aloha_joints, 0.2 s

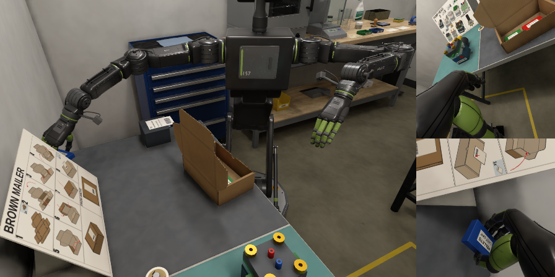R joints 90 70 -105 45 83 -39 -4, 508 -735 82, -9 -33 -94, 95 -30 1, 45, tips 16 21 124, 21 80 125, 4 81 125, -13 76 122, -27 77 109. L joints 96 70 -93 122 83 -55 16, 438 213 157, 2 0 -100, -77 64 -1, 96, tips 15 12 123, 21 -106 124, 4 -106 125, -12 -107 122, -28 -105 102. Torso joints 422. Base. Camera 1263 -89 687, -82 -10 -56, -10 99 -3
[1.680, 1.224, -1.620, 2.134, 1.453, -0.958, 0.272, 1.00, 0.015, 0.012, 0.123, 0.021, -0.106, 0.124, 0.004, -0.106, 0.125, -0.012, -0.107, 0.122, -0.028, -0.105, 0.102, 1.563, 1.216, -1.836, 0.793, 1.453, -0.685, -0.078, 0.47, 0.016, 0.021, 0.124, 0.021, 0.080, 0.125, 0.004, 0.081, 0.125, -0.013, 0.076, 0.122, -0.027, 0.077, 0.109, 0.422, 0.000, 0.000, 0.000]

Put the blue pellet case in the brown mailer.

[1.680, 1.222, -1.620, 2.131, 1.453, -0.958, 0.271, 1.00, 0.015, 0.012, 0.123, 0.021, -0.106, 0.124, 0.004, -0.106, 0.125, -0.012, -0.106, 0.122, -0.028, -0.105, 0.102, 1.687, 1.314, -1.850, 1.024, 1.260, -0.811, 0.116, 0.31, 0.016, 0.041, 0.119, 0.021, 0.068, 0.124, 0.004, 0.076, 0.124, -0.012, 0.072, 0.121, -0.027, 0.077, 0.109, 0.422, 0.000, 0.000, 0.000]
